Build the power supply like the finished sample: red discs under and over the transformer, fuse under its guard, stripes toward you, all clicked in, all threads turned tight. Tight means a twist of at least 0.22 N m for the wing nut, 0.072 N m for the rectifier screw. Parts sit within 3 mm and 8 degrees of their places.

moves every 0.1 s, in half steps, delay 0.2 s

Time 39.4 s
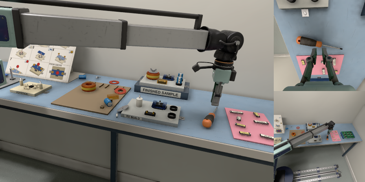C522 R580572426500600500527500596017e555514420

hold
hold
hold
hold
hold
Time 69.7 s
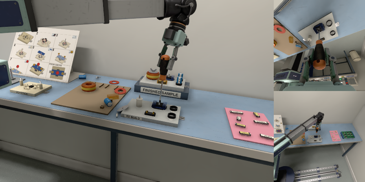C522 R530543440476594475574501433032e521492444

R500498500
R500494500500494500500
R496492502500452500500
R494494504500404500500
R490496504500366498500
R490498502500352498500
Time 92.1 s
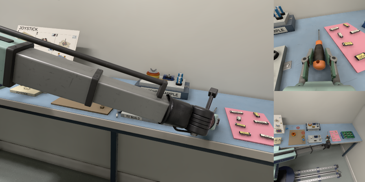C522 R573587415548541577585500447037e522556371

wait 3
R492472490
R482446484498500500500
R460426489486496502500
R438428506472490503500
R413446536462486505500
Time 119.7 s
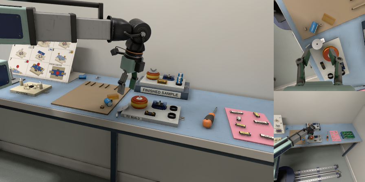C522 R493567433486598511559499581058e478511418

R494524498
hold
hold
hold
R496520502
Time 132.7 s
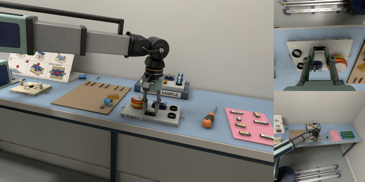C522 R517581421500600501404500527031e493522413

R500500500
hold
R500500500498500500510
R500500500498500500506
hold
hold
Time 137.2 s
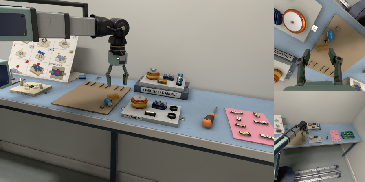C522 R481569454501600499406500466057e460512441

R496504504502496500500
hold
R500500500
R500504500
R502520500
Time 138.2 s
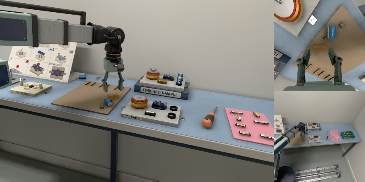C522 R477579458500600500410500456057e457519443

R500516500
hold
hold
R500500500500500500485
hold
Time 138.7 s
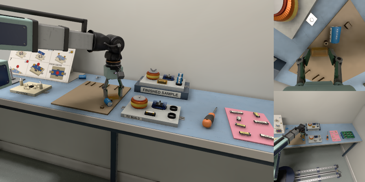C522 R477585458500600500411500455057e457525443

hold
hold
hold
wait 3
R502468498500502500500
R506436494500506500500
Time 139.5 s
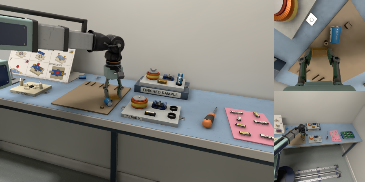C522 R477585458500600500411500455048e457525443

R520408480500518500500
R541404461500530500500
R568422438500540500500
R588444420500544500500
R600470408500546500500
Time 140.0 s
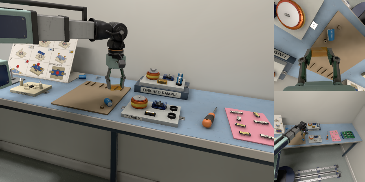C522 R481571454500600500406500465048e459514441

R606484405500546500500
R606500403498546500500
R604512405498546500500
R596530412498544500500
R584546422500544500500
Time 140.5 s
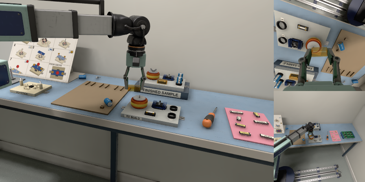C522 R503565434500600500400500499048e478508426

R559562445500536498500
R537568467498528498500
R516552486498516498500
hold
R500506498500502500500
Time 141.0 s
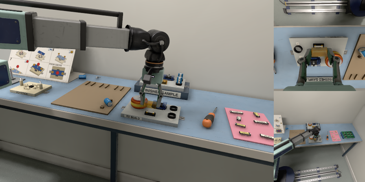C522 R517576421500600500403500526048e493516414

hold
hold
R500510500
R500520500
R500524500
R500520500
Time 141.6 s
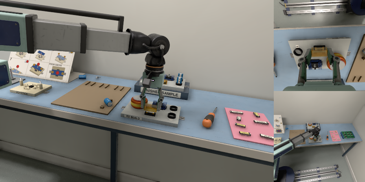C522 R517578421500600500404500528048e494519413

R500514500
hold
hold
hold
R500506500
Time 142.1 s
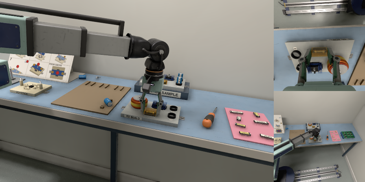C522 R517582421500600500404500528048e494523413

R500512500
R500516500
R500518500
R500520500
hold
hold
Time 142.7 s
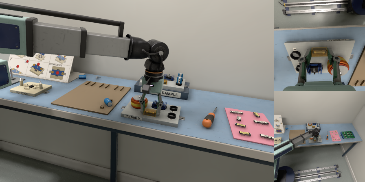C522 R517583421500600500404500528049e494524413

R500508500
R500500500
R500498500
hold
hold
hold
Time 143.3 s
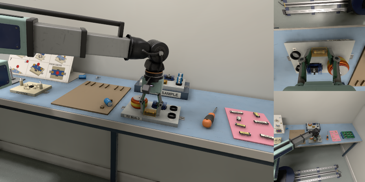C522 R517583421500600500404500528048e493524413

R500500500500500500510
R500500500500498500507
hold
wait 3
R500470502500496502500
R496440510500490502500
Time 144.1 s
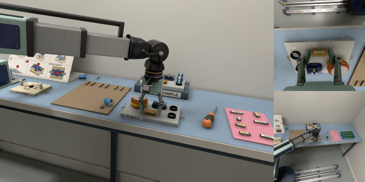C522 R517583421500600500404500527056e494524413

R477424537504476506500
R456432569506460508500
R440452599508452510500
R431468612508452510500
R425480620508456510500
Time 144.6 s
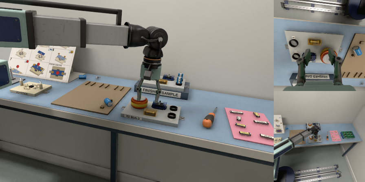C522 R513572428497600502401497511056e492515417

R425486622508458508486
R423490624510460508500
R425494624510462508500
R423496624510464508500
R425498624510464506500
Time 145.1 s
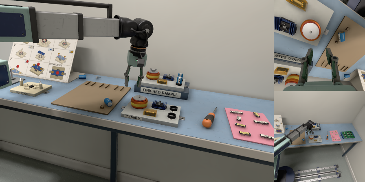C522 R497567454489599505403491479042e482510437

R423498624510466506500
R423500624512466506500
R423500624512466506500
R425502624512464506500
R425504624512464504500
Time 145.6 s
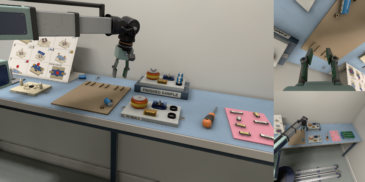C522 R481567480483598508412489453042e472510458

R423506624514462504500
R423510622514462504500
R423512620516460506500
R427518614516460506500
R431526606518458506500
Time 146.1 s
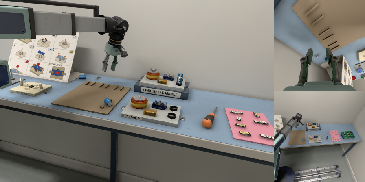C522 R466568504478597511427491432042e462512480

R442538585518460504500
R454544563516464502500
R473534535512476502500
R488518516
hold
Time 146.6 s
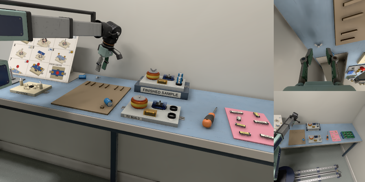C522 R453574525471594514450498413042e454519498

hold
hold
R494520504500502500500
R488540506
R482558510500504500500
R482560510500504500500
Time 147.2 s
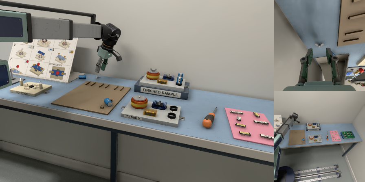C522 R451577528469594516455500411042e453521499

R486544508
R490528504
hold
hold
hold
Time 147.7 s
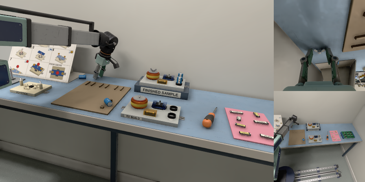C522 R448587529470594516453500412042e450530500

R500500500500500500460
R500500500500500500460
R500500500500500500460
R502500502500500500466
hold
R500500500
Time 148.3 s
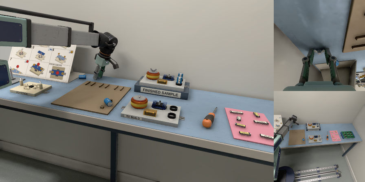C522 R447588529470594516453500412034e450531500

hold
hold
R500500500
hold
hold
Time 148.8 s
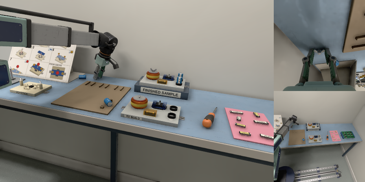C522 R447588529470594516453500412034e450531500

R506474492494500490500
R515450478489500478500
R533440449479500461500
R552450417473500451500
R569462396471500447500
R575470382471500447500
R579474378473500449500
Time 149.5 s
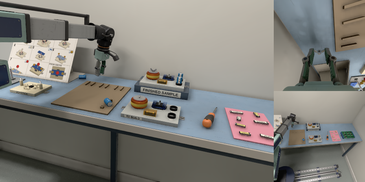C522 R452580522487599507453500412034e445521498

R579478374473500451500
R581480374473500453500
R581480374475502455500
R581482374475502455500
R579482374475500455500
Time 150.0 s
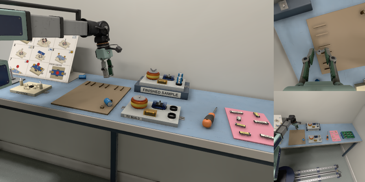C522 R468574497523596487453500412034e440517484

R579484374475500453500
R579484374475500453500
R579488374473500453500
R579490376473500451500
R575494382471500449500
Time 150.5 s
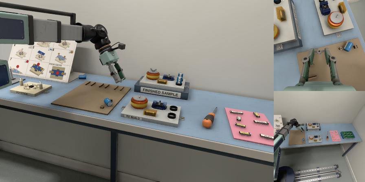C522 R485570470552580471452499412034e439522467

R569498390471500449500
R558510407471500447500
R546522429473500451500
R527522457481500466500
R512514480490500482500
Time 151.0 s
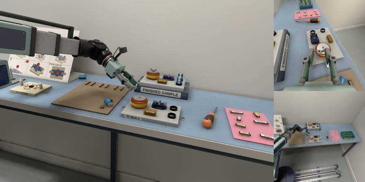C522 R501569445576549457452499412034e440535452

hold
hold
hold
hold
hold
R500506500
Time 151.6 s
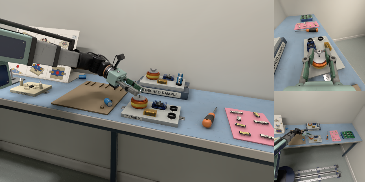C522 R504571440582533454451499413034e440545450

R502510500498500502500
hold
R502506500
R500506500
R500510500
R500512500
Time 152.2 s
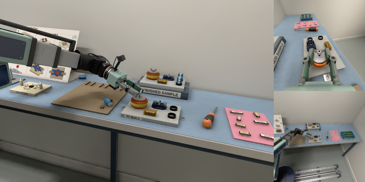C522 R504573440582533454451498413034e440546450

R500514500
hold
hold
hold
R500502500500500500510
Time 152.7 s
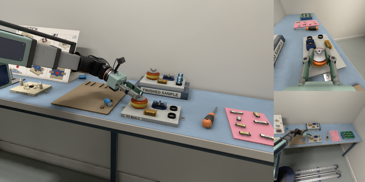C522 R504575440582533454452498413034e440548450

hold
hold
hold
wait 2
R490476508
R480456514502500504500
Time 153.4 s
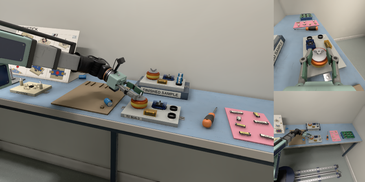C522 R504575439582533454451498413044e440548450

R478450511512500520500
R484468506521500541500
R496486500533500559500
R502498500538500569460
R504504500542498575460
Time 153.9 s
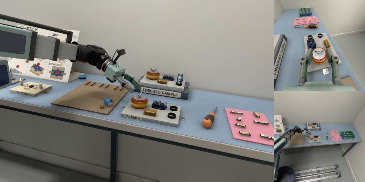C522 R501568441576548456451498413044e439537450

R502506500544498577460
R500506500544498577467
R500504502544500577500
R502506502542500575500
R504506500538500571500
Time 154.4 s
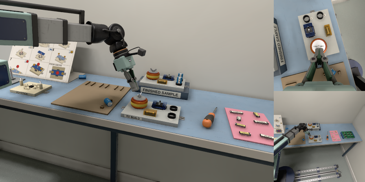C522 R501569441542587476453499412000e457517440

R504504500527500549500
R502502500515500526500
hold
hold
hold
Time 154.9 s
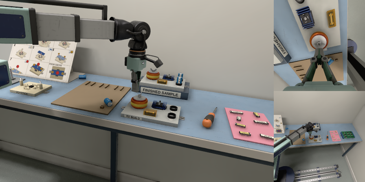C522 R502570441500600500453500412000e479512430

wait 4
R500502500
hold
R500502500
hold
hold
R500512500
R502524502
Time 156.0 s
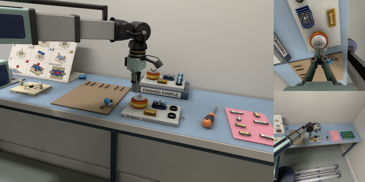C522 R502570441500600500453500412000e479512430

R512524514500498500500
R523512525500494500500
R538502519500492500500
R546500503500492500500
R550500483500492500500
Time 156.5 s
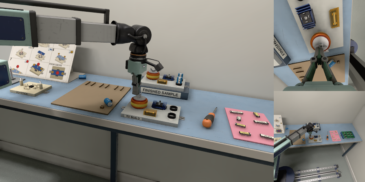C522 R503573443500600500454500411000e481515432

R549502471500492498500
R529500459500492500500
R503500452500494500500
R483500450500494500500
R469500453498492500500
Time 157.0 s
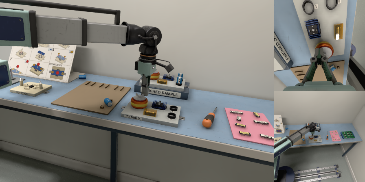C522 R513573440500600500459500409000e490515430

R459500471500492500500
R452500495500492500500
R450500517500492500500
R451500529500492500500
R471500541500492500500
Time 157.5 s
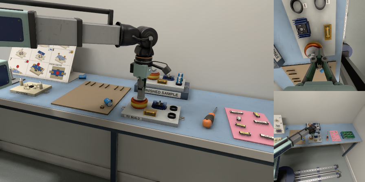C522 R507573432500600500464500407000e484515423

R495500548500492500500
R517500550500492500500
R529500549500492500500
R541502531500492500500
R548502505500492500500
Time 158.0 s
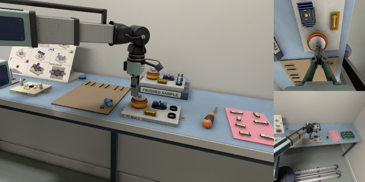C522 R502573440500600500470500405000e479515429

R550500485500492500500
R549500471500492500500
R529500459500494500500
R507500452500494500500
R485500450500492500500
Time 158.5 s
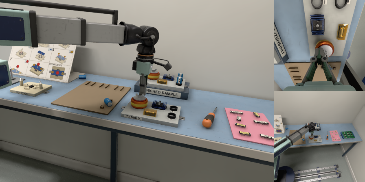C522 R511573442500600500475500403000e488515432

R471500453500492500500
R459500471500492500500
R452500491500492500500
R450500513500492500500
R453500527500492500500
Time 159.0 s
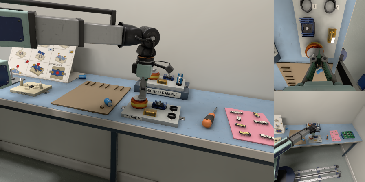C522 R509573433500600500481500402000e486515423

R471500539500492500500
R493502548500492500500
R513502550500492500500
R527500547500492500500
R541500531500492500500
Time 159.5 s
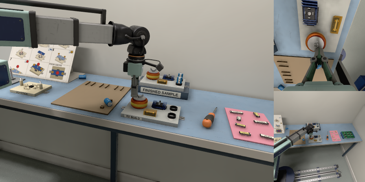C522 R501574437500600500486500401000e478515427

R550500511
R552502489500494500500
R547502473500492500500
R529500459500492500500
R511500450500492500500
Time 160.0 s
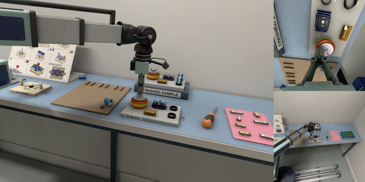C522 R509574443500600500491500400000e486515433

R493502446500492500500
R473500453500492500500
R459500471500492498500
R452500485500492500500
R462500495
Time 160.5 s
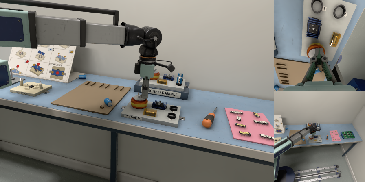C522 R511574434500600500497500400000e488515425

R478500499
hold
hold
hold
R488500514500498500500
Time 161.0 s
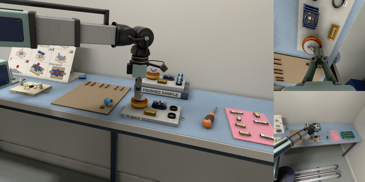C522 R504574432500600500501500400000e481515423

R477500527500496500500
R475500543500494500500
R487500550500492500500
R507502550500492500500
R527502543500492500500
R541500529500492500500
